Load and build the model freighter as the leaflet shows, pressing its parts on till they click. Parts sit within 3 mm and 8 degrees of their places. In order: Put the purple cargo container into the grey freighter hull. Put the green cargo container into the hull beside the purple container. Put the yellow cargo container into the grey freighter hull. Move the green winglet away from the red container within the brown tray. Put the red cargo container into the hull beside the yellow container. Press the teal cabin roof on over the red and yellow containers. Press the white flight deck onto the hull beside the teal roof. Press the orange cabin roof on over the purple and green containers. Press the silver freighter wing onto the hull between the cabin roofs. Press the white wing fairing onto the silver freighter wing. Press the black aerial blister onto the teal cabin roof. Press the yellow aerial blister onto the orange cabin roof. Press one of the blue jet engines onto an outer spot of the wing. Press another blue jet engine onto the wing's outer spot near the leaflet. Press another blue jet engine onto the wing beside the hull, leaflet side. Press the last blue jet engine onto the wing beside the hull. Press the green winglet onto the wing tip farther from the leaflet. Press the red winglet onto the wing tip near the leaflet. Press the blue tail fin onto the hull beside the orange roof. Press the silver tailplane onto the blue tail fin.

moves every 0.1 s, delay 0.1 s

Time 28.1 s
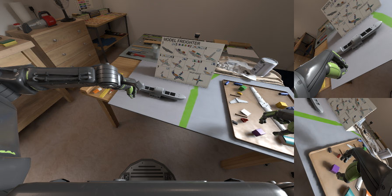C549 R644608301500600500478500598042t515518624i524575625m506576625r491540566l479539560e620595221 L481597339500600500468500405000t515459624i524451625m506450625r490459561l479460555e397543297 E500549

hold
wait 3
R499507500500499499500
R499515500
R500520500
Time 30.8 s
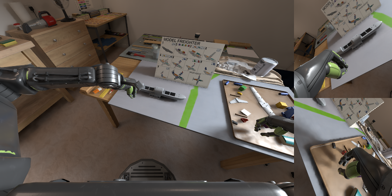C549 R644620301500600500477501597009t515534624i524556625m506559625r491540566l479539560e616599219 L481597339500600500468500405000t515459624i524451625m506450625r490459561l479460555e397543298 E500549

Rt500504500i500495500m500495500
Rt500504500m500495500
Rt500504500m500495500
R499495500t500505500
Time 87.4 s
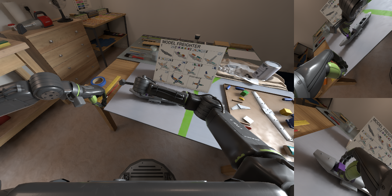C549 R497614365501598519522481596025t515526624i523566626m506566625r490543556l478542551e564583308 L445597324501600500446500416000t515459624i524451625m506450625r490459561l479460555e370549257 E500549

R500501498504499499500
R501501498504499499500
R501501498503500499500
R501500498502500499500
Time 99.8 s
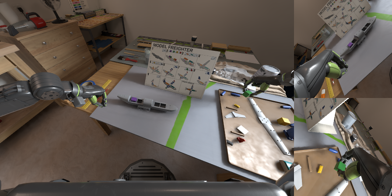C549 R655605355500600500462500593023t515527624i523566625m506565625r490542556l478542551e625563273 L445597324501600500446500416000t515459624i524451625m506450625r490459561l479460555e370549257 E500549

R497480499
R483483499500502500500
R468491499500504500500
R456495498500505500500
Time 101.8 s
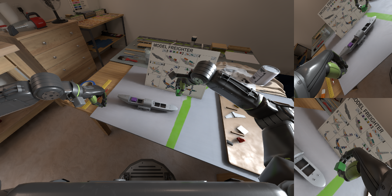C549 R543599351500600500502500600023t515527624i524565625m507565625r490542556l478542551e610574289 L445598324501600500446500416000t515459624i524451625m506450625r490459561l479460555e370549257 E500549

R438499497500506500500
R439499496500506500500e444501531
R439499497500506500500e442499526
R439498497501506500500t502514497e442489523
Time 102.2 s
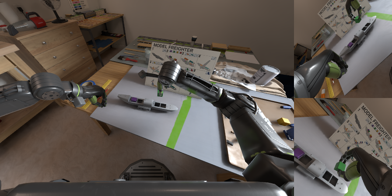C549 R516599350500600500512500599023t515527624i524565625m507565625r490542556l478542551e587576305 L445598324501600500446500416000t515459624i524451625m506450625r490459561l479460555e370549257 E500549

R439499496500506500500e446472521
R449505497500506500500e456469515
R465514498501504501500e469479508
R481520499501502501500e483492503
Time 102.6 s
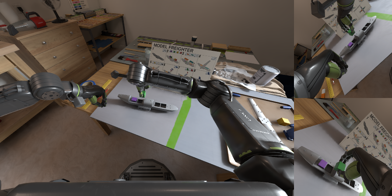C549 R492601349501600500521500598023t515527624i524565625m507565625r490542556l478542551e564567313 L445598324501600500446501416000t515459624i524451625m506450625r490459561l479460555e371549257 E500549

R494520499e493503500
R500514499e499506499
R501507499
hold
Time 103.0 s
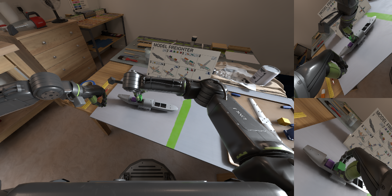C549 R489609349500600500522500598023t515527624i524565625m507565625r490542556l478542551e559566314 L445597324501600500446500416000t515459624i524451625m506450625r490459561l479460555e371549257 E500549

hold
hold
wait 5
R503499499
hold
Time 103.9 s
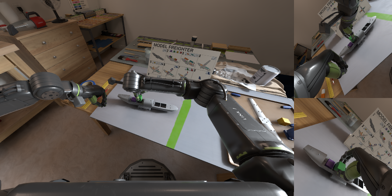C549 R488609349500600500522500598023t515527624i524565625m507565625r490542556l478542551e559567314 L445597324501600500446500416000t515459624i524451625m506450625r490459561l479460555e371549257 E500549

hold
hold
R500502498500501500500
R501506498
R501506498500501500500
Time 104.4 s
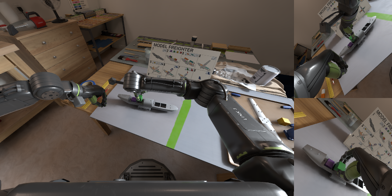C549 R489609349500600500523500597023t515527624i524565625m507565625r490542556l478542551e560567314 L445597324501600500446500416000t515459624i524451625m506450625r490459561l479460555e371549257 E500549

R501504499
R502503500
R503502500
R503502500
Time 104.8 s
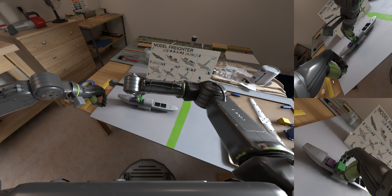C549 R489612348500600500523500597023t515527624i524565625m507565625r490542556l478542551e560568313 L445597324501600500446500416000t515459624i524451625m506450625r490459561l479460555e371549257 E500549

R502503500
R502504500
R501506499
R501508499
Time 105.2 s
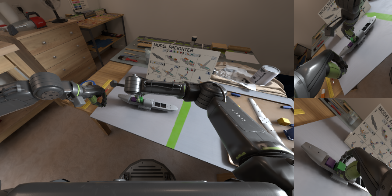C549 R489613349500600501523499597023t516527624i524565625m507565624r490542556l478542551e560569313 L445597324501600500446501416000t515459624i524451625m506450625r490459561l479460555e371549258 E500549

R501509498
R501506498
R501503498
hold
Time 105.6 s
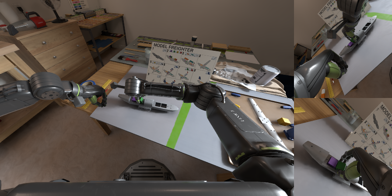C549 R489615349500600501523499597023t517527624i524565625m507564624r490542556l478542551e560570313 L445597324501600500446500416000t515459624i524451625m506450625r490459561l479460555e371549258 E500549

hold
hold
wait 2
R502501499
R502499499500500501500
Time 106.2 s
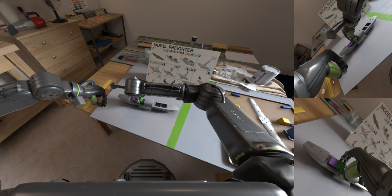C549 R489615349500600501523499597023t517527624i524565625m507564624r490542556l478542551e560570313 L445597324501600500446500416000t515459624i524451625m506450625r490459561l479460555e371549258 E500549

R502499498501500503500
R502500498501500505500
R502500498501500506500
R502500498501500506500
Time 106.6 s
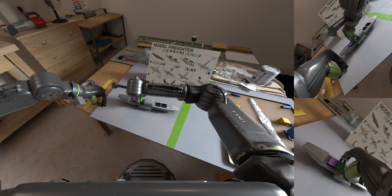C549 R489615349495600502523500597023t517527624i524565625m507565624r490542556l478542551e562571313 L445597324501600500446500416000t515459624i524451625m506450625r490459561l479460555e371549258 E500549

R502500498502500506500
R503501498502500506500t499514497m499495499r500501500
R503501498501500506500
R503501498501500506500
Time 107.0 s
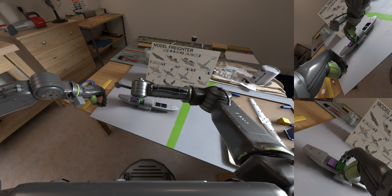C549 R490615349487599504523499597023t516527624i524565625m506565624r490543556l478542551e566573312 L445597324501600500446500416000t515459624i524451625m506450625r490459561l479460555e371549258 E500549

R503502498501500507500
R503502498501500507500e511502497
R503503498501500506500
R503503498502500506500
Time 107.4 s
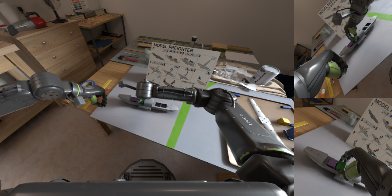C549 R490615349477597506523500597023t516527624i524565625m506565625r490543556l478542551e571575311 L445598324501600500446501416000t515459624i524451625m506450625r490459561l479460555e371549258 E500549

R504503498502500506500
R504503498501500506500
R504503498501500506500
R503504497501500505500
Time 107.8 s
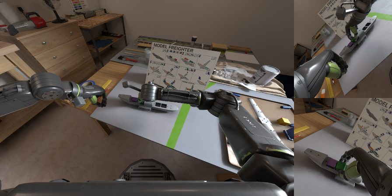C549 R490615349469595508523499597023t516527624i525566625m506565625r490543556l478542551e575577309 L445598324501600500446500416000t515459624i524451625m506450625r490459561l479460555e371549258 E500549

R503503498500500503500
R502502499
hold
hold
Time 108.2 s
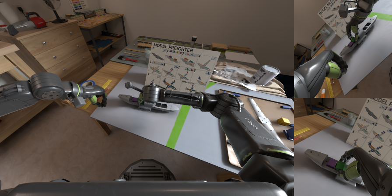C549 R491615348465593509523499597023t516527624i525565625m506565625r490543556l478542551e578578308 L445598324501600500446500416000t515459624i524451625m506450625r490459561l479460555e370549258 E500549

R501500499500499500500
R500498499
R500498499500499500500
R500498500501498501500
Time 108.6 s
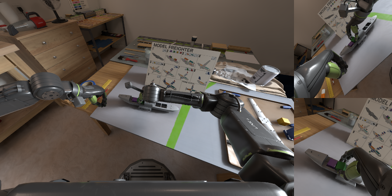C549 R490615348465593508522499598022t515528624i524565625m506565625r490543556l478542551e578578307 L445598324501600500446500416000t515459624i524451625m506450625r490459561l479460555e370549257 E500549

R500499500501499502500
R500499499501500503500
R501499499501500503500
R501499499501500504500
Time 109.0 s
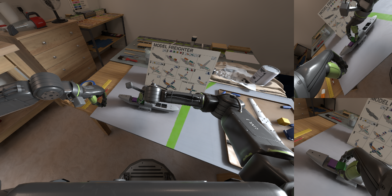C549 R490615348462592509521499598022t515528624i524565625m506565625r490543556l478542551e579579307 L445598324501600500446500416000t515459624i524451625m506450625r490459561l479460555e370549257 E500549

R501499499501500505500
R502499499502500506500
R503499499502500507500
R503499499501500506500
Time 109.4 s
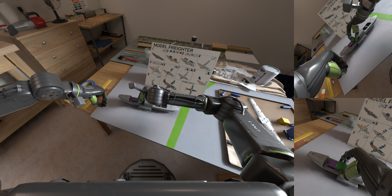C549 R490615348455589511521499598023t515527625i524565625m506566625r490543556l478542551e582581305 L445598324501600500446500416000t515459624i524451625m506450625r490459561l479460555e370549257 E500549

R502499499501500504500
R501500499
hold
hold
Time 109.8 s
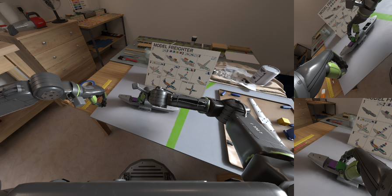C549 R490615348451586512521499598023t515527625i524565625m506566625r490543556l478542551e584582303 L445598324501600500446500416000t515459624i524451625m506450625r490459561l479460555e370549257 E500549

hold
R500499499
R499499500
hold
hold
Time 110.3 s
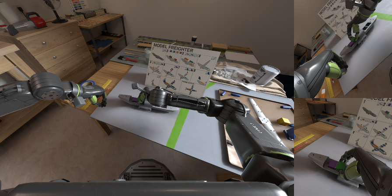C549 R490615348451587512521499598023t515527625i524565625m506566625r490543556l478542551e584583304 L445598324501600500446500416000t515459624i524451625m506450625r490459561l479460555e370549257 E500549

R501499499
R501500499
R501501499
R501502499
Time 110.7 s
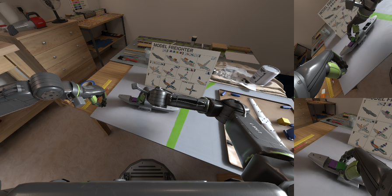C549 R490615348451586512521499598023t515527625i524565625m506566625r490543556l478542551e584583304 L445598324501600500446500416000t515459624i524451625m506450625r490459561l479460555e370549257 E500549

hold
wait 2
Rt500507498i499497499m500497499
Rt500501500i500500501m500499500
Rt500498500i500502500m500502500
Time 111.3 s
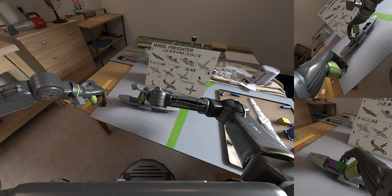C549 R490615348451586512521498598024t515527625i524565625m506566625r490543556l478542551e584583303 L445598324501600500446500416000t515459624i524451625m506450625r490459561l479460555e370549257 E500549

Rt500496500i500504500m500505500
Rt500494499i500507499m500508500r500499502l500499501
Ri500505500m500509501r500500504l501497503
Rt500498500m500508501r500499504l501498505
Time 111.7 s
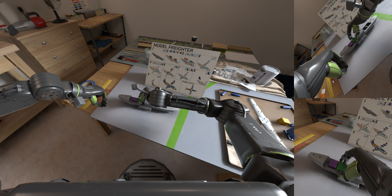C549 R490616348451586512521498598032t515522625i524570625m506569624r490543557l478541551e584583303 L445598324501600500446500416000t515459624i524451625m506450625r490459561l479460555e370549257 E500549

Rr500499503l500499503
R500495500m500500501r500497504l500500502
R500488500i499500500m500497500r500498505l500500502
R500483499500500499500r500499503
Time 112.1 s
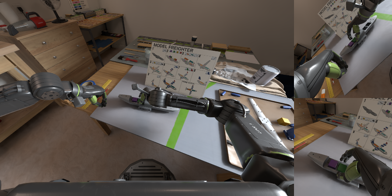C549 R490615348451586512521499598039t515520624i524572625m506576625r490541562l478539555e584583303 L445598324501600500446500416000t515459624i524451625m506450625r490459561l479460555e370549257 E500549

R500482499499500496500r500500502l501500502e495484509
R500483499498499492500
R499485500497499489500l500500502
R499488500497500487500
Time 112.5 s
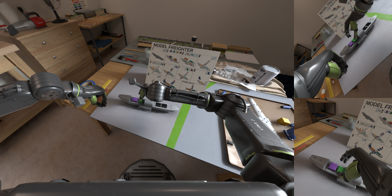C549 R490608348457590510520499598038t515520624i523572625m506573625r490540565l479539558e581577307 L445598324501600500446500416000t515459624i524451625m506450625r490459561l479460555e370549257 E500549

R499488499497500486500
R499489499497500486500
R498489500497500486500
R499489500497500487500
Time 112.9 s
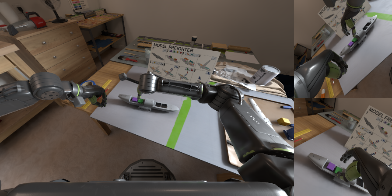C549 R490604348476597506520499598038t515520624i523572625m506573625r490540566l478539559e573569312 L445598324501600500446500416000t515459624i524451625m506450625r490459561l479460555e370549257 E500549

R499488500497500487500
R499490500497500488500
R499493499498500491500
R500495499499500495500
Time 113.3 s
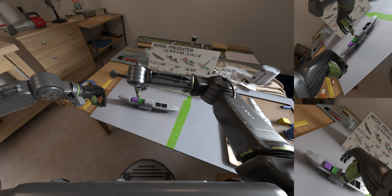C549 R490600348495600501520500598038t515520624i523572625m506573625r490540566l478539559e563562314 L445598324501600500446500416000t515459624i524451625m506450625r490459561l479460555e371549257 E500549

hold
hold
R501499499500500500500
hold
R506499499500501500500t500498500i500503500m500502500e505495500
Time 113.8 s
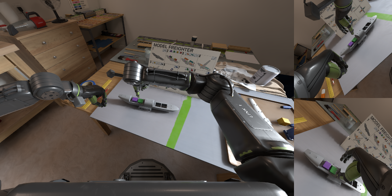C549 R490599348500600500520500598038t515520624i523572625m506573625r490540566l478539559e561561315 L445597324501600500446500416000t515459624i524451625m506450625r490459561l479460555e370549257 E500549

R516499499500504500500e513488500
R530499499500507500500e522487499
R544499498500510500500e532492496
R554499498500512500500e541491492
